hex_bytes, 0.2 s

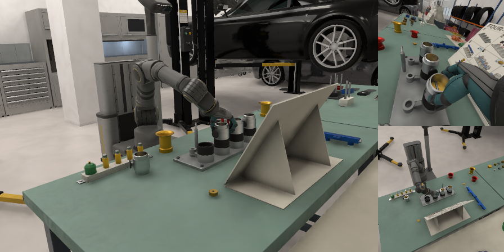R 107 314 1037, -5 89 46, 99 0 11, 46, tips 13 11 105, 18 70 105, 3 70 105. Base. Camera 419, -1 28 96, 100 4 0

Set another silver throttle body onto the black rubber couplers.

7E77FF8398008008009C5800800800800800800800800800800800800
